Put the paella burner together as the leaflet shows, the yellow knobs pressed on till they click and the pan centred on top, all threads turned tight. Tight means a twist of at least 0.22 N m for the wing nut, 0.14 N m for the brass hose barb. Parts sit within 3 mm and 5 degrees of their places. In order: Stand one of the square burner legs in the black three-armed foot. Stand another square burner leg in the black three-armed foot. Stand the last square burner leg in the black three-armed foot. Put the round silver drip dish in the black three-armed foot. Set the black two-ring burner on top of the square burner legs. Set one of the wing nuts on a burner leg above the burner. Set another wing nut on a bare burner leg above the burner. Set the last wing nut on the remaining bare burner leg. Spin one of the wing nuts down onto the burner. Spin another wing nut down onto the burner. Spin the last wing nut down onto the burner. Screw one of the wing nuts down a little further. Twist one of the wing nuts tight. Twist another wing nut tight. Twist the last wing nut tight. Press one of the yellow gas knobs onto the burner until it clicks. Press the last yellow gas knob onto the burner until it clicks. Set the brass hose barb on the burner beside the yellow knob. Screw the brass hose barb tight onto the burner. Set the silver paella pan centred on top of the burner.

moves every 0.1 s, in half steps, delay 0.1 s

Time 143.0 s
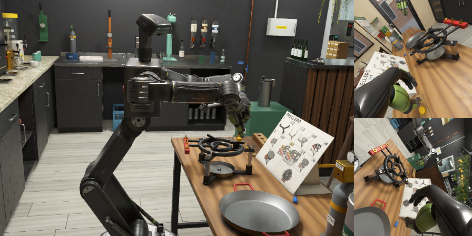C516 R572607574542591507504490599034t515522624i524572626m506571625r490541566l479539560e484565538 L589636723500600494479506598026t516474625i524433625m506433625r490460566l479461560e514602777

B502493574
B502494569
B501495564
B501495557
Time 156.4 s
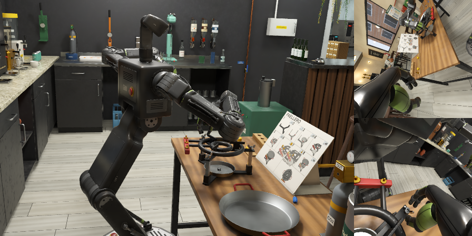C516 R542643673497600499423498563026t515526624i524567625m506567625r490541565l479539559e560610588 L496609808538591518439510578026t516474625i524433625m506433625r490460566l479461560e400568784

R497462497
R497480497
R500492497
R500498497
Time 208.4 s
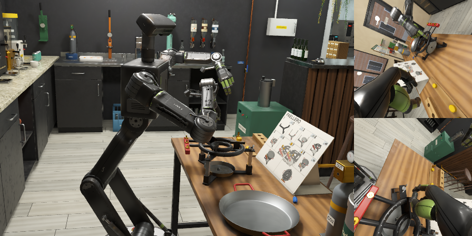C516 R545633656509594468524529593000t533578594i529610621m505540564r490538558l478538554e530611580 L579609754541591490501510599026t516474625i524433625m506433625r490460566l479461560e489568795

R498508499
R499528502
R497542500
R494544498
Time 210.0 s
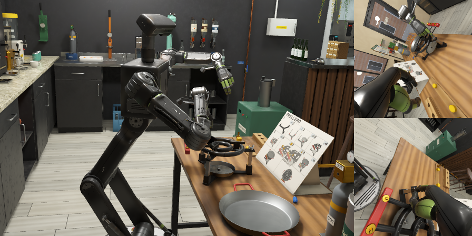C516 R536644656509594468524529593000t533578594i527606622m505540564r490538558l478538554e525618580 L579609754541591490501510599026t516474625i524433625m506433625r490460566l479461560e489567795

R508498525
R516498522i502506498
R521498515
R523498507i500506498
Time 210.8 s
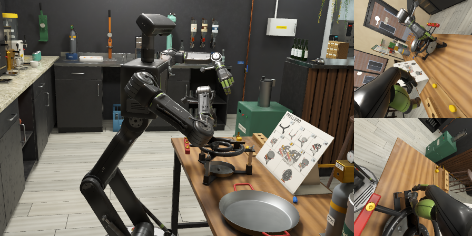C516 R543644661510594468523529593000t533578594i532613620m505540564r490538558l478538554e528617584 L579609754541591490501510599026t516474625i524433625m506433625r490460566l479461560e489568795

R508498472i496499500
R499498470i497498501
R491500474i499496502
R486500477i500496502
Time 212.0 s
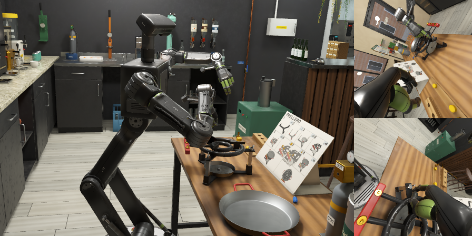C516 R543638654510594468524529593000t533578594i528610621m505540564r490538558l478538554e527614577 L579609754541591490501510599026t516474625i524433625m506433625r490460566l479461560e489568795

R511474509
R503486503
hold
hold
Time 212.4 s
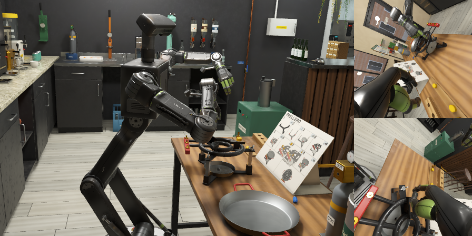C516 R546633656510594468524529593000t533578594i528610621m505540564r490538558l478538554e530611581 L579609754541591490501510599026t516474625i524433625m506433625r490460566l479461560e489568795

hold
R495510493
R490524487
R487534484
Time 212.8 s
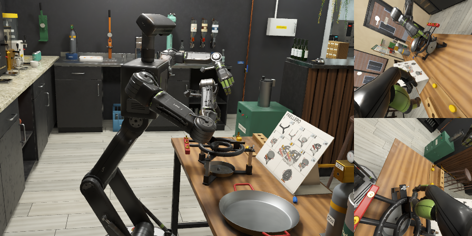C516 R545635655510594468524529593000t533578594i528610621m505540564r490538558l478538554e529611580 L579609754541591490501510599026t516474625i524433625m506433625r490460566l479461560e489568795

R488538487
R492534493
R494528498
R488516495
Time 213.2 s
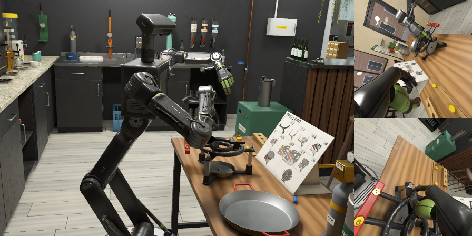C516 R544642653510594468524529593000t533578594i528610621m505540564r490538558l478538554e525615577 L579609754541591490501510599026t516474625i524433625m506433625r490460566l479461560e489568795

R479504490
R475498492
R474498499
R476498506
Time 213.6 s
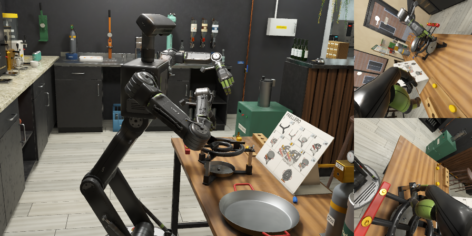C516 R539644652510594468524529593000t533578594i528610621m505540564r490538558l478538554e523617575 L579609754541591490501510599026t516474625i524433625m506433625r490460566l479461560e489568795

R478498513
R482500521i502500500
R485500524
R493498523500500500500i503502499
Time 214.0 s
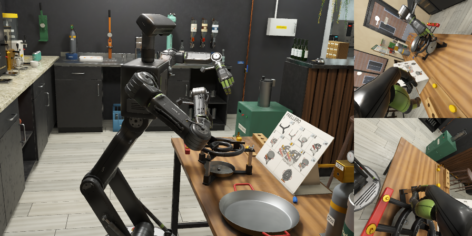C516 R537644655510594468524529593000t533578594i527607622m505540564r490538558l478538554e524618578 L579609754541591490501510599026t516474625i524433625m506433625r490460566l479461560e489568795

R500498524i503503498
R509498523
R514498520i502506498
R519498511i501506498
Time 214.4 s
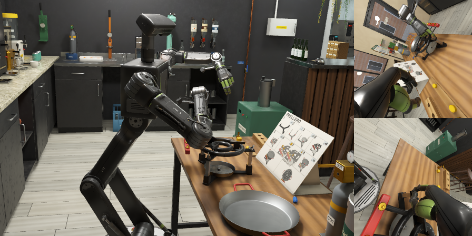C516 R537644660510594468524529592000t533578594i530606622m505540564r490538558l478538554e526618583 L579609754541591490501510599026t516474625i524433625m506433625r490460566l479461560e489568795

R520496504i500506498
R513484498i499506498
R502472494
R509462484
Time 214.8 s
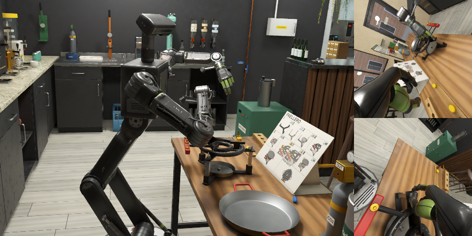C516 R541642661510594468524529593000t533578594i532612620m505540564r490538558l478538554e528617584 L579609754541591490501510599026t516474625i524433625m506433625r490460566l479461560e489568795

R521458473i497500500
R524462473i498497501
R518470479
R509484487i500497501
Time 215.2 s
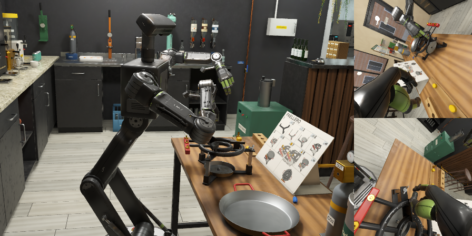C516 R545634657510594468524529593000t533578594i529612620m505540564r490538558l478538554e529612582 L579609754541591490501510599026t516474625i524433625m506433625r490460566l479461560e489568795

hold
R498498499
hold
R498496496
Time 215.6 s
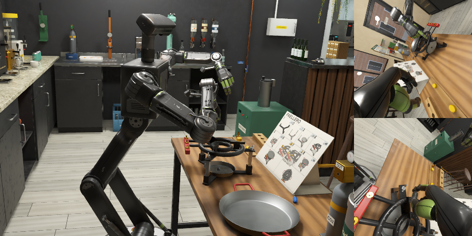C516 R546633656510594468524529593000t533578594i529610621m505540564r490538558l478538554e530611581 L579609754541591490501510599026t516474625i524433625m506433625r490460566l479461560e489568795

R500488476504496495500
R501476450509490492500
R502468418518484489500
R507466390522478484500
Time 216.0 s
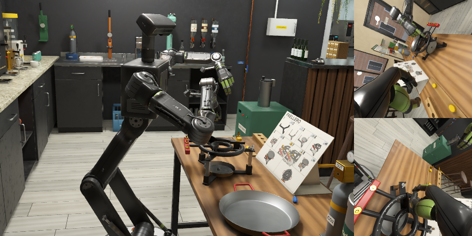C516 R547630649515595473520524595000t533578594i529610621m505540564r490538558l478538554e527611575 L579609754541591490501510599026t516474625i524433625m506433625r490460566l479461560e489568795

R508478375522476484500
R510492369519474487500
R513510369518472494500
R515524373516474503500
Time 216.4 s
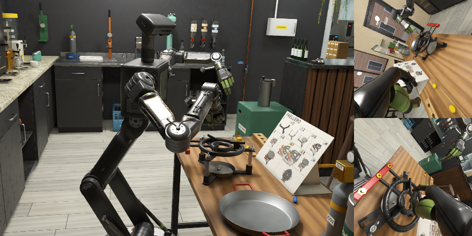C516 R549627623528596492504508600000t533578594i529610621m505540564r490538558l478538554e505609548 L579608754541591490501510599026t516474625i524433625m506433625r490460566l479461560e489568795

R515540381514476512500
R516548392513478519500
R512544418511482518500
R507532446508488512500
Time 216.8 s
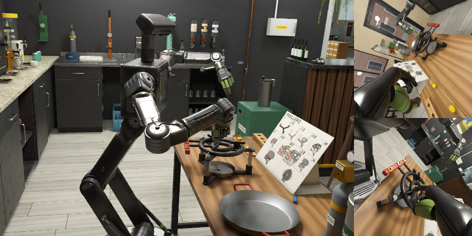C516 R553636598517598508486495599000t533578594i529610621m505540564r490538558l478538554e487607538 L579609754541591490501510599026t516474625i524433625m506433625r490460566l479461560e490568795

R501516474502494507500
R497504492
hold
R497500500500500500500
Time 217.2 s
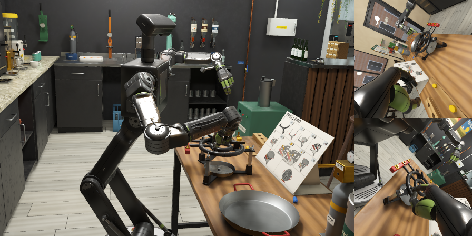C516 R553639595514599509483493598000t533578594i529610621m505540564r490538558l478538554e487607539 L579609754541591490501510599026t516474625i524433625m506433625r490460566l479461560e489568795

hold
R496500499
R481508497
R464518496
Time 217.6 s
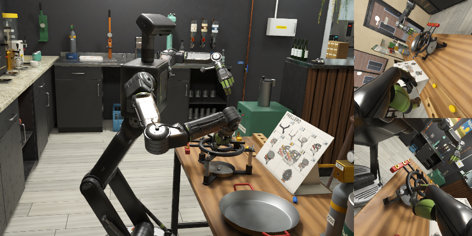C516 R552640595514599509483493598000t533578594i529610621m505540564r490538558l478538554e486607538 L579609754541591490501510599026t516474625i524433625m506433625r490460566l479461560e490568795

R454528495
R454532495
R471536496
R492534501
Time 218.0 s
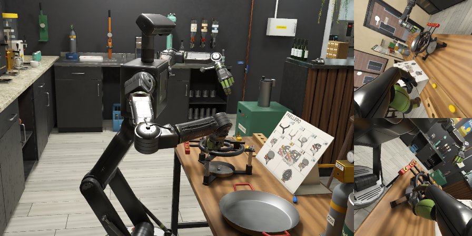C516 R544647594514599509483493598000t533578594i529610621m505540564r490538558l478538554e477607536 L579608754541591490501510599026t516474625i524433625m506433625r490460566l479461560e490568795

R501522508
R503508518
R507500519
R513498516
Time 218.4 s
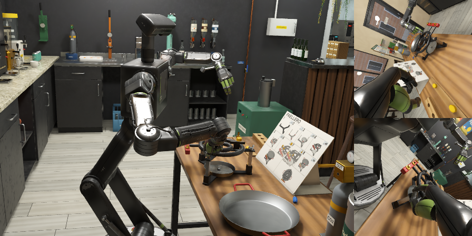C516 R545650597514599509483493598000t533578594i529610621m505540564r490538558l478538554e479609537 L579609754541591490501510599026t516474625i524433625m506433625r490460566l479461560e490568795

R516498512
R520498507
R524498500500500500500i498501500
R524498494
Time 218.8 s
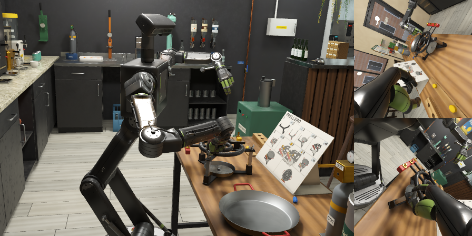C516 R549650599514599510482493598000t533578594i531610621m505540564r490538558l478538554e484611539 L579609754541591490501510599026t516474625i524433625m506433625r490460566l479461560e490568795

R520498489
R517498483i497499501
R512498476i496497501
R508498472i497496502
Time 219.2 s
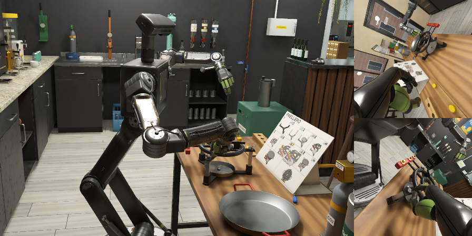C516 R552650597514599510482493598000t533578594i530614620m505540564r490538558l478538554e486612540 L579609754541591490501510599026t516474625i524433625m506433625r490460566l479461560e490568795

R501498472
R492500472i499495502
R484500476i500495502
R479500482
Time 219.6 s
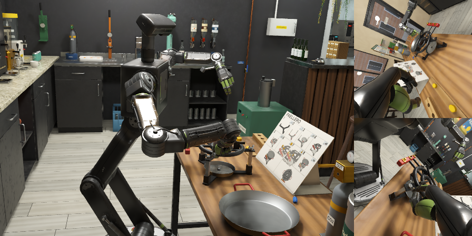C516 R552650591514599509483493598000t533578594i525609622m505540564r490538558l478538554e483610539 L579609754541591490501510599026t516474625i524433625m506433625r490460566l479461560e490568795

R477498490i502498501
R476496495i502499500
R487488500i503499500
R502476504
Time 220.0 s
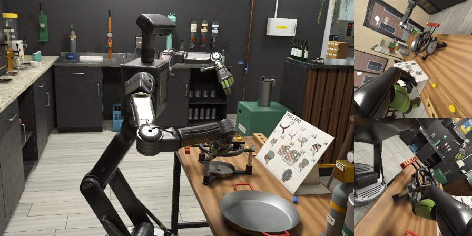C516 R548649590514599509483493598000t533578594i525606623m505540564r490538558l478538554e480608537 L579609754541591490501510599026t516474625i524433625m506433625r490460566l479461560e489568795

R514462515i504502499
R519458521i503503499
R519462524i501503499
R513470519
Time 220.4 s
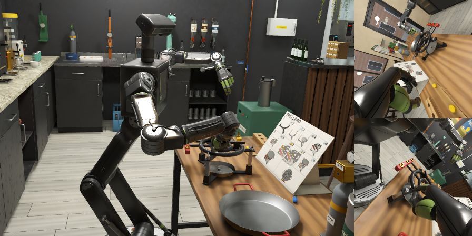C516 R552642593514599509483493598000t533578594i529608622m505540564r490538558l478538554e484608538 L579609754541591490501510599026t516474625i524433625m506433625r490460566l479461560e490568795

R506482511
hold
hold
hold
R498478499
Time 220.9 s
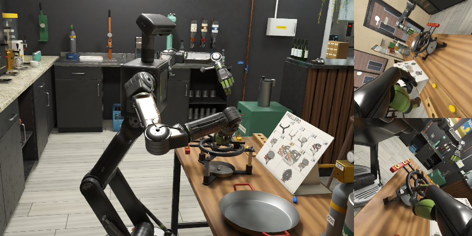C516 R553639595514599509483493598000t533578594i529609622m505540564r490538558l478538554e487609539 L579609754541591490501510599026t516474625i524433625m506433625r490460566l479461560e489568795

R498458499
R498450499
R497456500
R497472500
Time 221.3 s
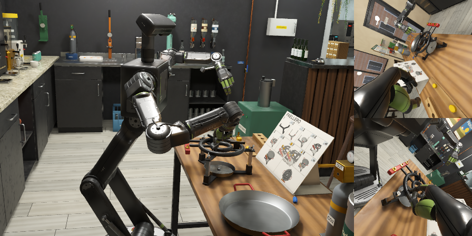C516 R553633595514599509483493598000t533578594i529609622m505540564r490538558l478538554e489607539 L579609754541591490501510599026t516474625i524433625m506433625r490460566l479461560e489568795

hold
R497498497
hold
hold
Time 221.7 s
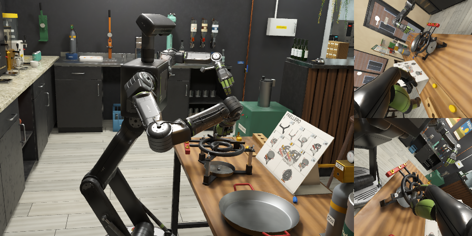C516 R553629595514599509483493598000t533578594i529609622m505540564r490538558l478538554e490606539 L579609754541591490501510599026t516474625i524433625m506433625r490460566l479461560e489568795

hold
B500500504
B499500516
B499500534
B498500550
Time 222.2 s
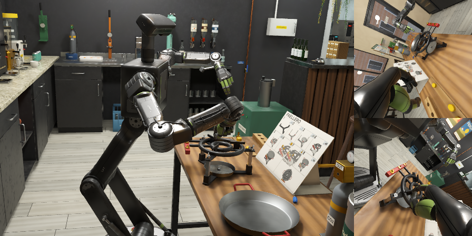C516 R554629597513599510481493598000t533578594i529609622m505540564r490538558l478538554e492605539 L577609756541591491499510599026t516474625i524433625m506433625r490460566l479461560e487568795

B498499561
B498499565
B498499566
B498500560
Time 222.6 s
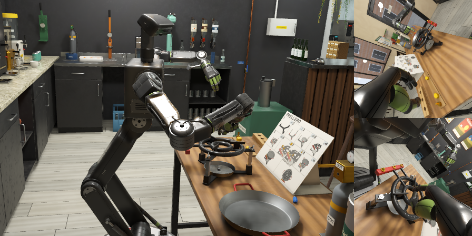C516 R563629613512599512465493593000t533578594i529609622m505540564r490538558l478538554e511605546 L559609774542591498482510598026t516474625i524433625m506433625r490460566l479461560e464568797

B498500549
B499500532
B500500515
hold
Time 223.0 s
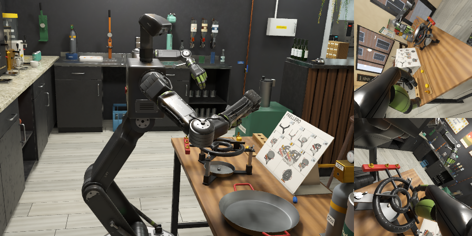C516 R569629629510599513451493587000t533578594i529609622m505540564r490538558l478538554e528606555 L541609787542590504468510594026t516474625i524433625m506433625r490460566l479461560e443568796

hold
hold
hold
hold
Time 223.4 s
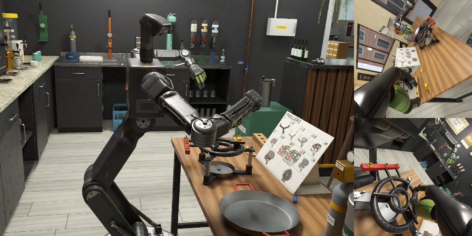C516 R569629629510599513451493587000t533578594i529609622m505540564r490538558l478538554e528606555 L541609787542591505468510594026t516474625i524433625m506433625r490460566l479461560e443568796

hold
hold
hold
Rt500495506i499500500m500499503r500500501
Rt498476522i496499501m500499519r500497512l500498503
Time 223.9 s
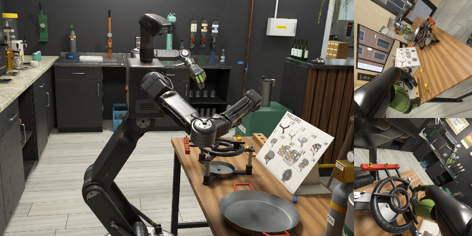C516 R569629629510599513451493587000t533578594i529609622m505540564r490538558l478538554e528605555 L541609787542591505468510594026t516474625i524433625m506433625r490460566l479461560e443568796

Rt491439532i494497503m499523551r499507542l501497524
Rt487427523i494495503m499554555r496536560l498517549
Rt486440508i496497502m499564537r498564547l493557546
Rt490464497r499556520l491566522
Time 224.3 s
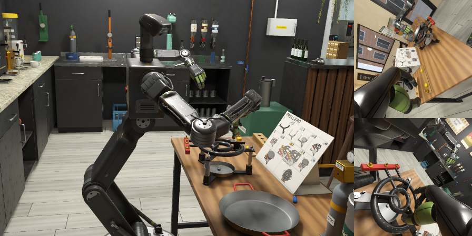C516 R569629629510599513451493587062t523514628i522606624m504574622r489556614l477542595e528606555 L541609787542591505468510594026t516474625i524433625m506433625r490460566l479461560e443568796

Rt494482496m500520500l498542500
Rr500514498l500517495
Rr500509499
R504498501499502502500t500509501i500492501m500492500r500493499l500482504
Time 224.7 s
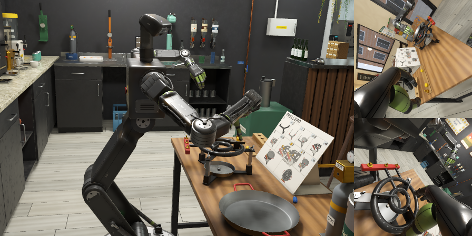C516 R569629629510599513451493587096t515488623i521604625m504606625r488604622l472601604e528606555 L541609787542591505468510594026t516474625i524433625m506433625r490460566l479461560e443568796

R525500511496508507500t500513502i500488501m500488500l500493503
R553504524491514516500t500515501i500491500m500488500r500489500l500495502
R585508539485522524500t500511500i500495498m500488500r499488500l500491501
R603512549482528530500t500510500i500494499m500488500r500488500l501484501
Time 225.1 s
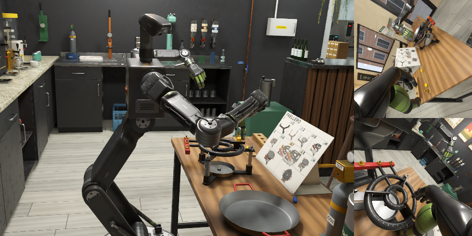C516 R577630632502600508458493591075t515503625i521592626m504593625r488593622l472591608e534606560 L541608787542591505468510594026t516474625i524433625m506433625r490460566l479461560e443568796

R599518548485528529500t500511500i500490500m500488500r500488500l500487500
R576528537489522522500t500511500i500488500m500488500r500488500l500495500
R541536517494514510500t500509500i500489500m500488500r500488500l500495500
R513538503t500509500i500488500m500489500r500495500
